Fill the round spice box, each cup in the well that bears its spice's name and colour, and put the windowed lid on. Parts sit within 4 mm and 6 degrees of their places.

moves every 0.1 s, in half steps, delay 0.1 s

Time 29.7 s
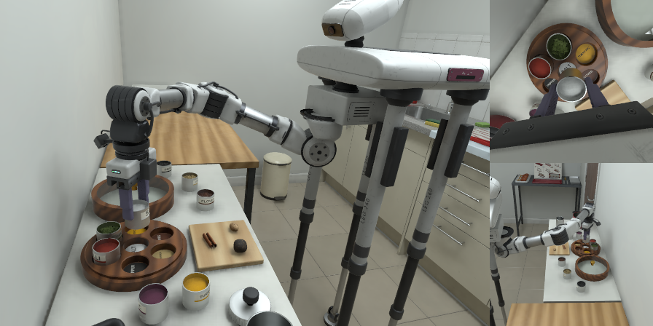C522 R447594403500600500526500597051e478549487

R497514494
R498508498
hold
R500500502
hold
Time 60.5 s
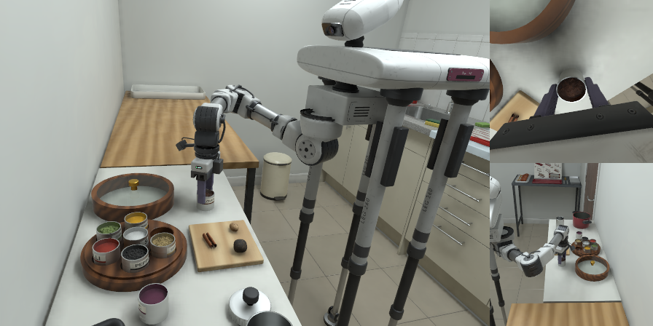C522 R479614459500600500525500597051e496559548

hold
R500500500500500500500
hold
hold
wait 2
R498476496
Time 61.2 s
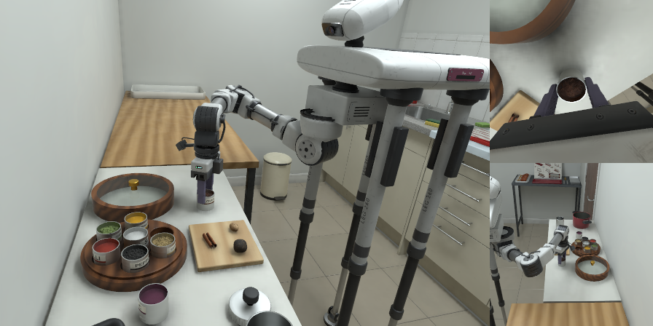C522 R479614459500600500526500597051e496559548

R495452491
R487434473
R477428451
R467440430
R462462416
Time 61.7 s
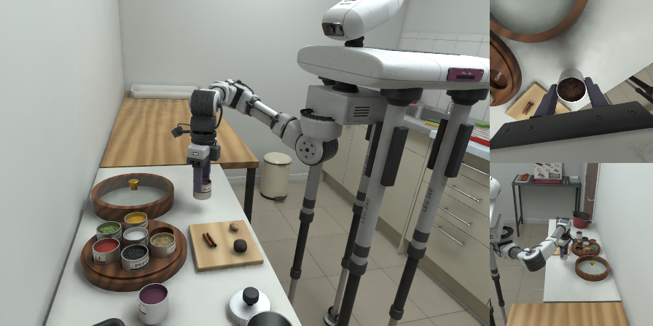C522 R476601453500600500525500597051e493552541

R459480407
R457490405500500500500
R457496407
R457500409
R462502420
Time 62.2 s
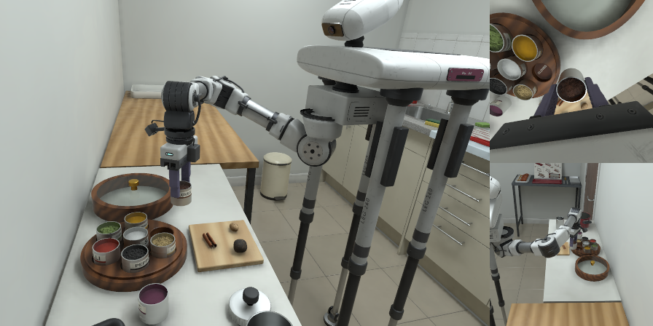C522 R464595427501600500525500597051e481548511

R470506437
R480512458
R488514475
R495510489
R498506498
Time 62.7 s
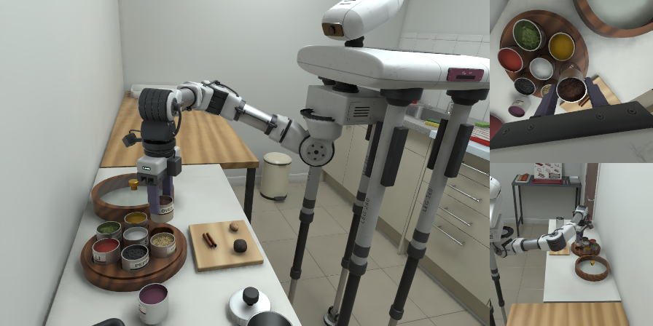C522 R458597414500600500525500597051e478550500

hold
hold
hold
R500522500
R500544498
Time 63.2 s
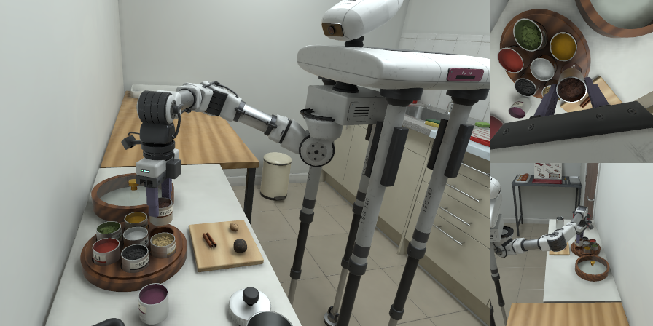C522 R458598413500600499525501597051e478550500

R500548498
R502540500
R502530500
R500524500
R500516500
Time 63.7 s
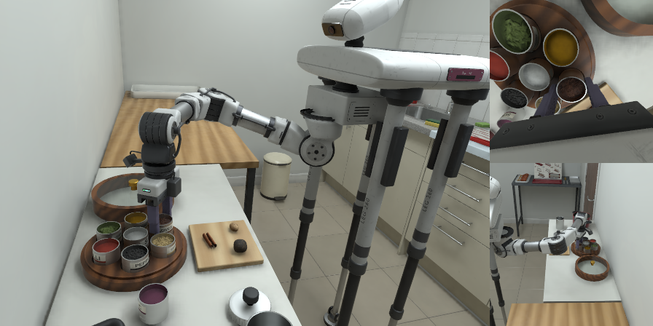C522 R458609413500600499526501597051e477555501

R500508500500500500510
R500502500500500500509
hold
hold
hold
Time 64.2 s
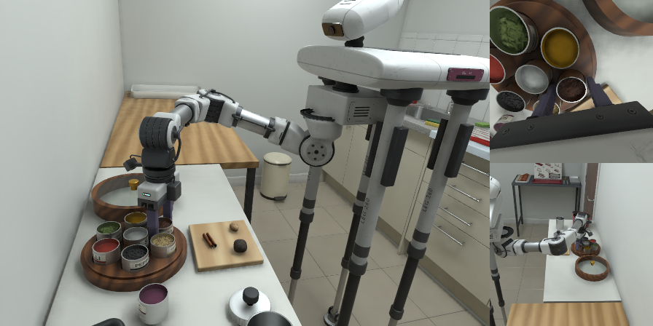C522 R458611413500600500525500597061e476556501

hold
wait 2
R500478502
R495454506
R486436521
R476428536502500500494
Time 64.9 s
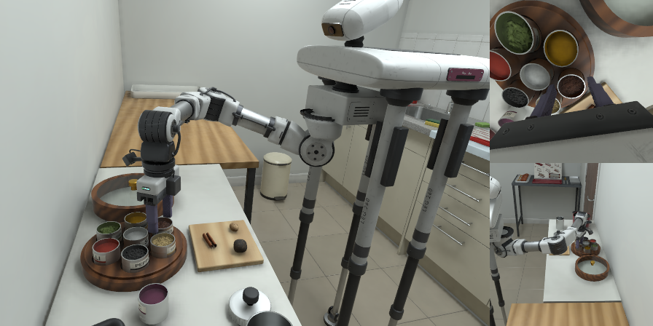C522 R457606414500600500526500597060e477554501

R464440557
R455462572
R448484581
R445498583
R445508583
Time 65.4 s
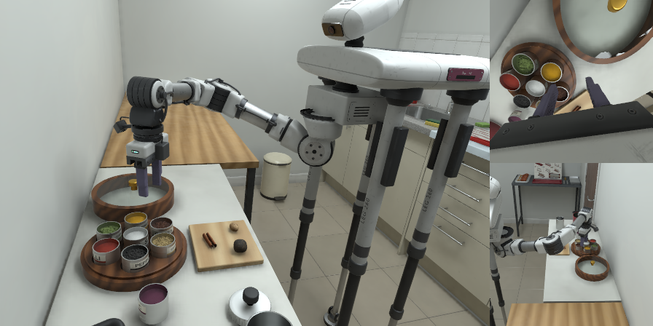C522 R447593430500600500526500597054e480550512

R447510583e515506550
R448512581500500500500
R450514577
R459518566
R467518551
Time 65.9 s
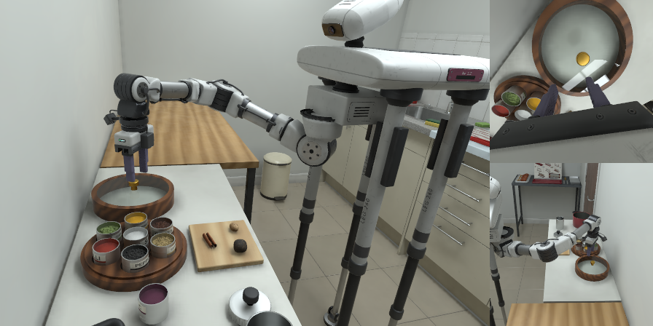C522 R433595452500600500525500597054e484553525

R479518532
R488518517
R495512508
R498506502
R500502500
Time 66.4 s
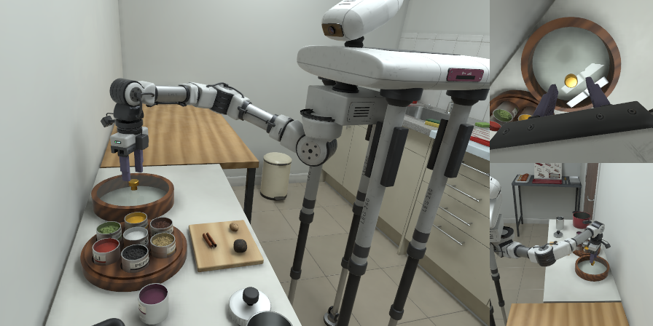C522 R428600461500600500525500597054e485556529

hold
hold
R500520498
R500540498500500500490
R500540500
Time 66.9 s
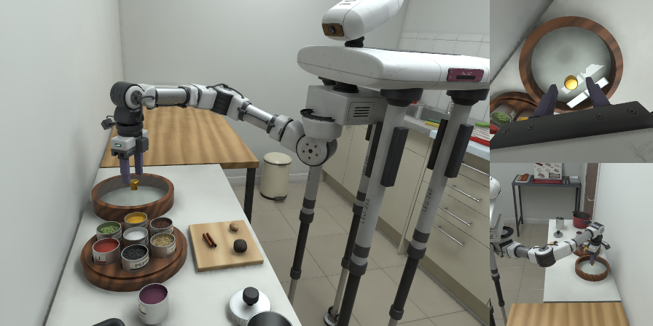C522 R428604461500600500525500597054e484558529

R500528500
hold
R500504500
R500500500500500500474
hold
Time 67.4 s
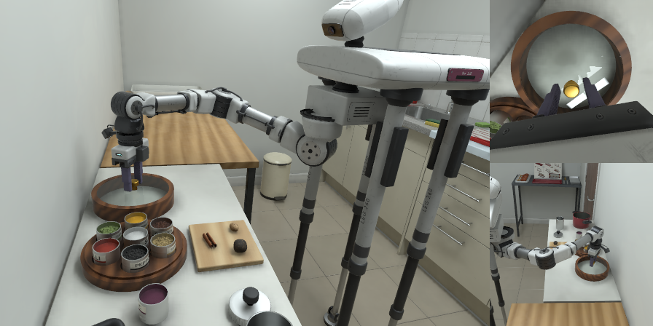C522 R428608461500600500526500597037e484559530

hold
hold
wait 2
R500476498
R501452494
R506428484
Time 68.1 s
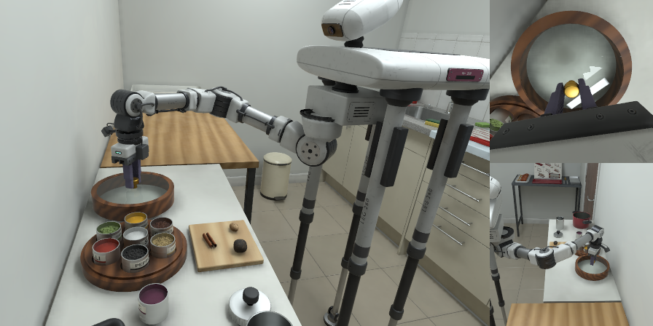C522 R428605460500600500525500597027e484559529

R509418471
R515424451
R521440434
R524462422
R529480414
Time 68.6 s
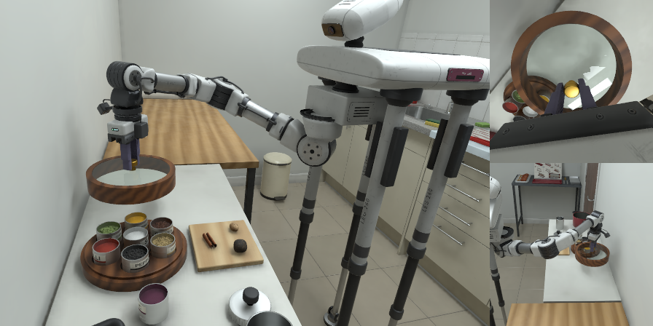C522 R432586445500600500525500597027e482549517

R529490412
R529496410
R529498410
R529498410
R529500412
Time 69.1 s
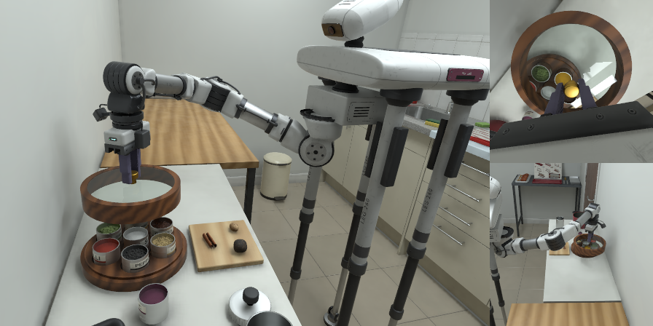C522 R440586421500600500526500597027e479547499

R527504414
R524510426
R520514440
R512516463
R508516481
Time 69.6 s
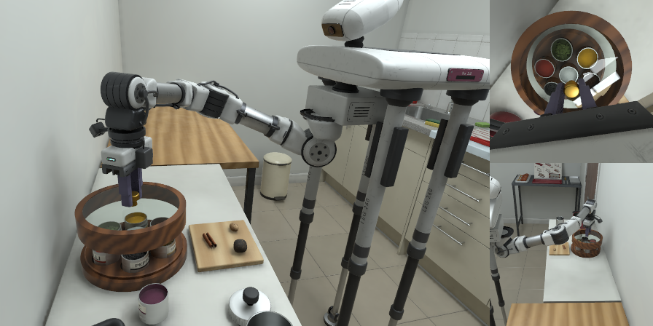C522 R445588403500600500526500597027e479548485

R503510492
R502504498
R500500500
hold
hold
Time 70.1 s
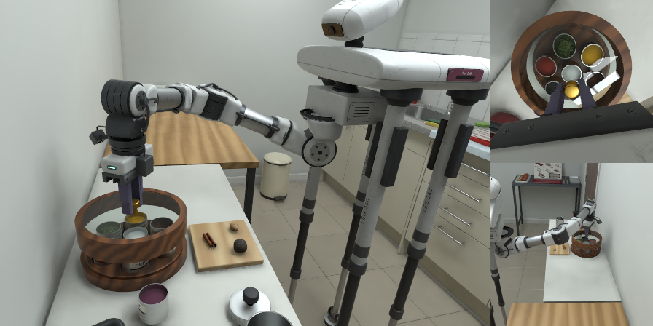C522 R446591402500600500526500597027e478550484

hold
R502518500
R504536500
R502540500
R500534500
R502526500
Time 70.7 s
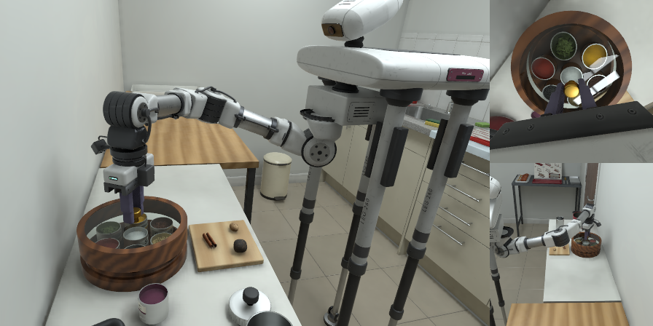C522 R446597402500600500526500597027e477553485

R502516500
R500510500
R500510500500500500523
hold
hold
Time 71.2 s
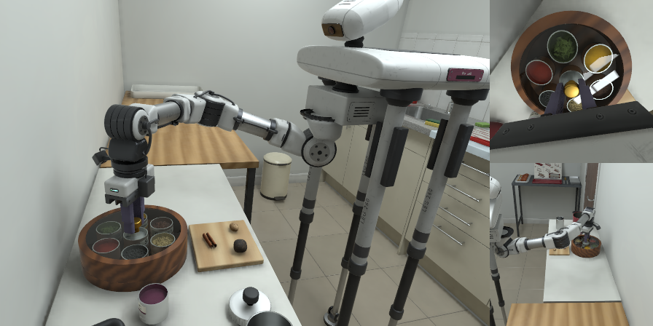C522 R446603402500600500526500597027e476555485

hold
hold
hold
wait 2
R506478503500500500540
R512454505
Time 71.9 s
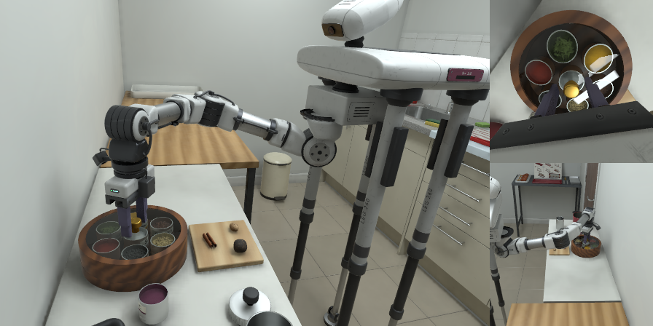C522 R446603402500600500526500597050e476555485

R518430506
R521416506
R523410506
R523412506
R519424506
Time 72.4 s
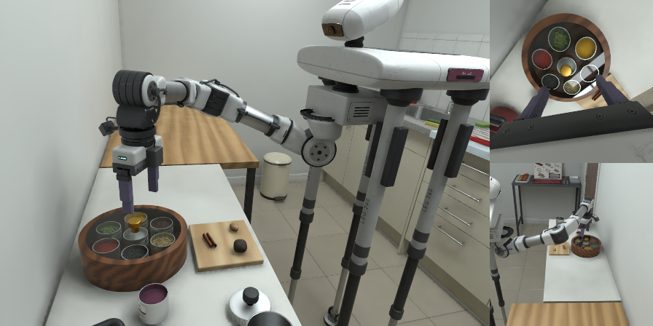C522 R451584403500600500526500597090e479546486

R514444505e515468495
R508472503e510478497
R502492500e502494498
Re498502498
hold
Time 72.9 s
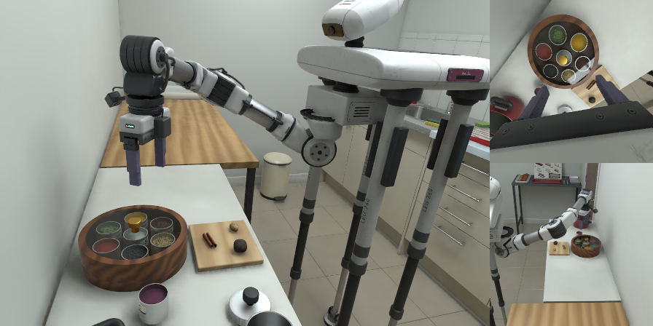C522 R455571404500600500525500597090e482539485

hold
hold
hold
hold
hold
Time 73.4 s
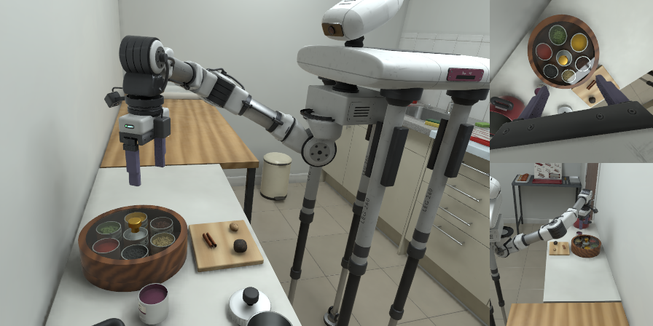C522 R454572404500600500525500597090e482540485

hold
hold
hold
hold
hold
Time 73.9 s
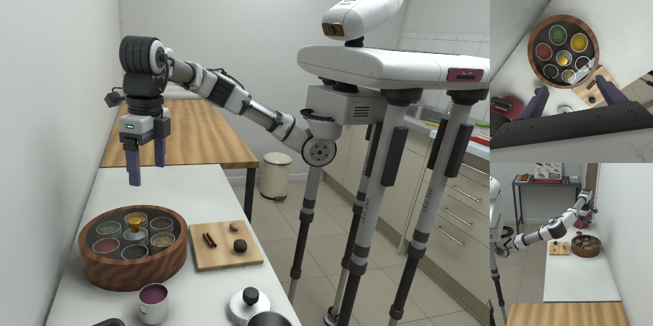C522 R454572404500600500525500597090e482540485

done
